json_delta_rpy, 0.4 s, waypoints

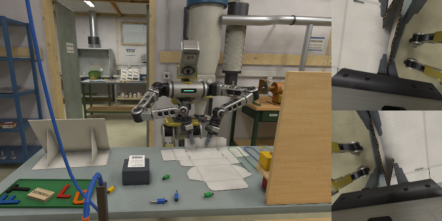R 388 -48 53, 9 26 -96, 100 -2 9, 40. L 387 55 35, 8 -34 -94, -100 1 -9, 3. Base. Camera 1518 -404 550, -96 16 -25, 16 99 2

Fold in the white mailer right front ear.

{"right": {"position": {"x": 16.2, "y": -14.3, "z": 51.5}, "rotation": {"roll": 0.2, "pitch": 0.3, "yaw": -0.1}, "grip": 0.64}, "left": {"position": {"x": 0.2, "y": -0.4, "z": -0.8}, "rotation": {"roll": -0.2, "pitch": 0.0, "yaw": 0.2}, "grip": 0.00}, "base": {"forward": 0.1, "left": 0.0, "turn_left": 0.0}}
